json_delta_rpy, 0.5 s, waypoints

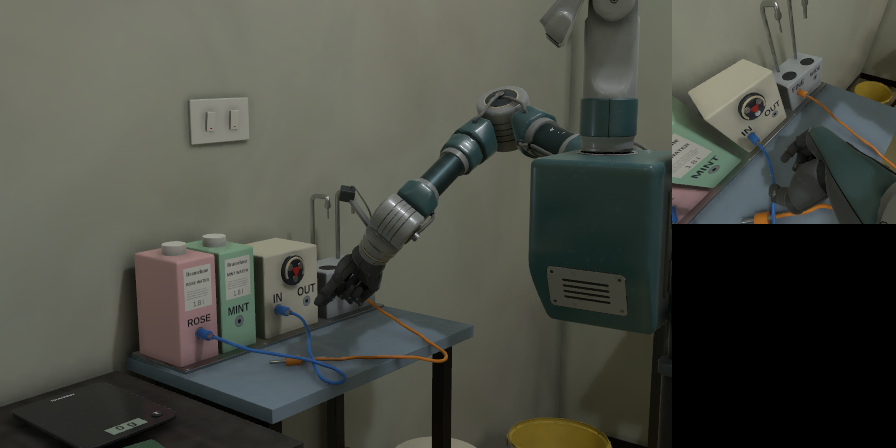R 575 -37 103, 52 49 -71, 40 -86 -30, 20, tips 15 22 124, 15 71 125, 6 43 74, -10 40 66, -22 39 59. Base. Camera -348 1140 511, 59 -78 -18, -80 -60 -1

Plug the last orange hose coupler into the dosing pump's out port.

{"arm": {"position": {"x": -29.1, "y": 21.9, "z": -20.0}, "rotation": {"roll": -11.5, "pitch": -1.8, "yaw": 17.2}, "thumb": {"thumb_x": 0.1, "thumb_y": -0.3, "thumb_z": 0.0}, "index": {"index_x": -0.1, "index_y": 0.1, "index_z": 0.0}, "middle": {"middle_x": -0.1, "middle_y": 0.0, "middle_z": 0.1}, "ring": {"ring_x": -0.2, "ring_y": 0.3, "ring_z": -0.5}, "little": {"little_x": 0.6, "little_y": -0.2, "little_z": -0.4}}, "base": {"forward": -0.2, "left": 0.0, "turn_left": 0.0}}
